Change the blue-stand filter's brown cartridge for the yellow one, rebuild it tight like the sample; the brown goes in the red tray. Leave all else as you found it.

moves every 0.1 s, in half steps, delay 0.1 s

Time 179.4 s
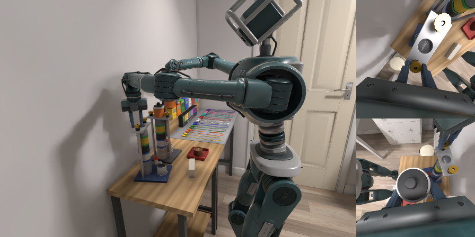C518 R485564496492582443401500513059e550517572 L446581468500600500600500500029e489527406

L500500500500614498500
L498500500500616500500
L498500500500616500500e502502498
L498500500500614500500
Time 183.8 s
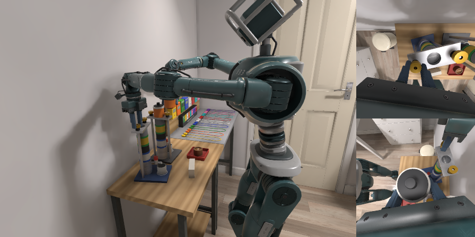C518 R485564496492582443401500513059e550517572 L446581468500600499567501574027e489526406

L500500498502614498500e501502496
L500500498502616498500
L500500498502614498500
L500500498502616498500e500502498
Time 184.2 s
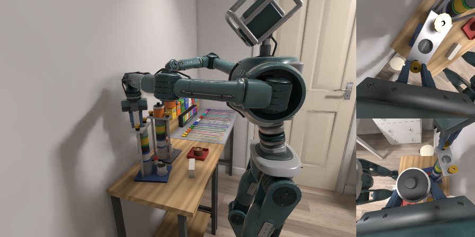C518 R485564496492582443401500513059e550517572 L446581468499600499600501500027e489527406

L500500498502614498500
L498500498500614500500
L498500498500616500500e500504500
L498500498500614500500
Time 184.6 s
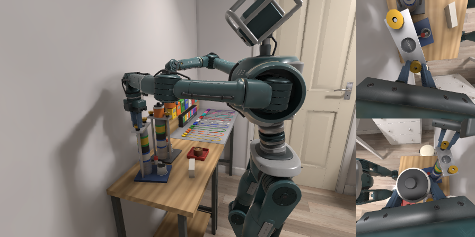C518 R485564496492582443401500514059e550517572 L446581468500600500567500426027e489528406

L498500498500616500500
L498500500500614500500e500498502
L498500500500614498500
L498500500502616498500
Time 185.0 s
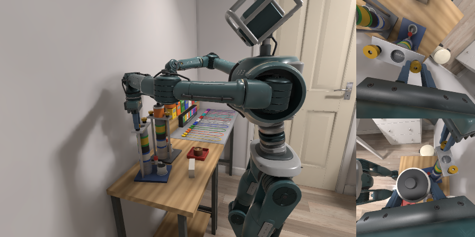C518 R485564496492582443401500513059e550517572 L446581468499600500490500401027e489528406

L498500500502608500500
L498500500502568500500
L498500500502526500500
hold
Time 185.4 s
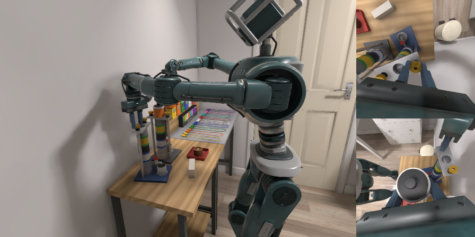C518 R485564496492582443401500513059e550517572 L446581468500600499428500431027e489529406

hold
L498500500500454500512e502490500
L498500500500406500500
L498500500500386500500
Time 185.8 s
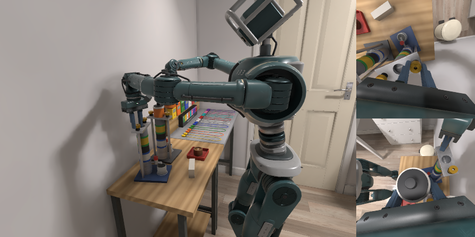C518 R485564496492582443401500513059e550517572 L446581468500600499435499424028e489528406

L500500502500384500500
L502500502500384500500e500492500
L502500500500386500500
L500500500500388500500
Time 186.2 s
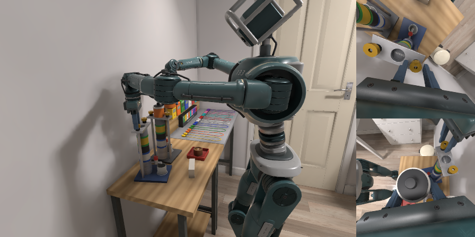C518 R485564496492582443401500513059e550517572 L446581468500600500513500401039e489528406

L500500500498386500500
L500500500498386500500e501492504
L500500500500384500500
L500500500500384500500
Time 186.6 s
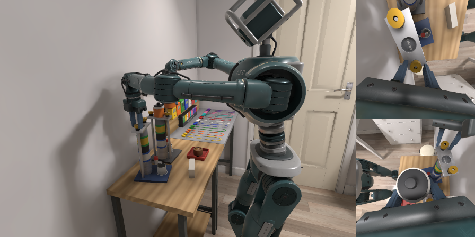C518 R485564496492582443401500513059e550517572 L446581468500600500582500442039e489527406

L500500500500386500500
L500500500498386500500e501494504
L500500500498384500500
L500500500500386500500
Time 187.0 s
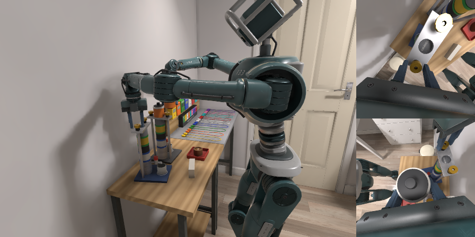C518 R485564496492582443401500513059e550517572 L446581468500600500597500522039e489527406

L500500500500386500500e502496498
L500500500500386500500
L500500500500384500500
L502500500500386500500e500496498
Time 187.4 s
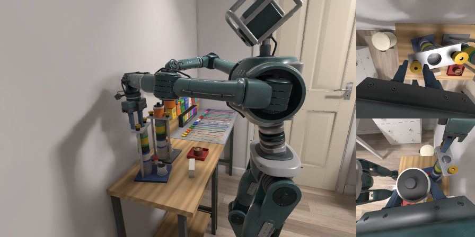C518 R485564496492582443401500513059e550517572 L446581468500600500548500587039e489526406

L500500500500402500479
L500500500500478500500
L500500500500562500500e500496502
L500500500500606500500
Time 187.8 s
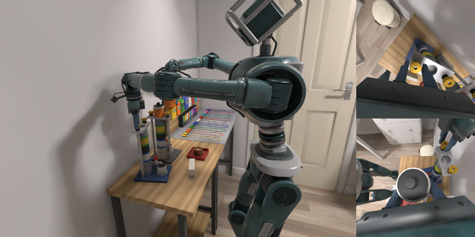C518 R485564496492582443401500513059e550517572 L446581468500600500494500600029e489526406

L500500500500614500500
L500500500500614500500
L500500500502614500500e500500498
L500500500502614500500
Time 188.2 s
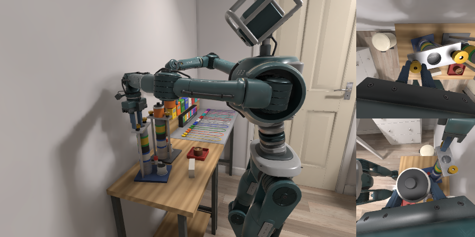C518 R485564496492582443401500513059e550517572 L446581468500600500567501574027e489526406

L500500500502614500500
L500500500502614500500
L500500500502616498500e500500502
L500500498500616498500
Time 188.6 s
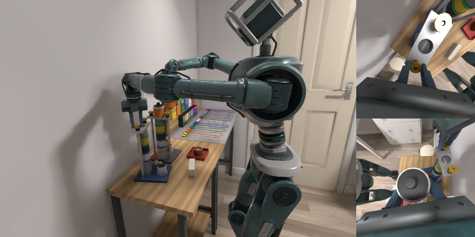C518 R485564496492582443401500513059e550517572 L446581468499600500600501501027e489527406

L500500498500616500500
L498500498500614500500
L498500500500616500500
L498500500500616500500e502498500
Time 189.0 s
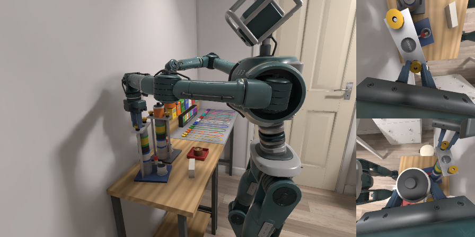C518 R485564496492582443401500513059e550517572 L446581468500600500567500426027e489528406

L498500500502614498500
L498500500502614498500
L498500500502614500500
L498500500502614500500e500496500
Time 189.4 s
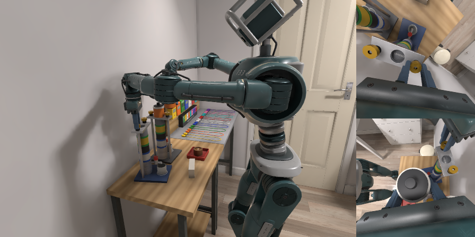C518 R485564496492582443401500513059e550517572 L446581468500600500490500401027e489529406

L498500500502606500500
L498500500502570500500
L498498500502526500500
hold
